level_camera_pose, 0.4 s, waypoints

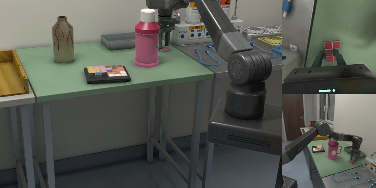R 132 653 2135, 0 100 0, -71 0 -71, 41. Base. Camera 680, 1 40 92, 100 -2 0
R533663784500600500429500429041 B500500500

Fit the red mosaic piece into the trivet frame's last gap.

R533664784500600500429500429013
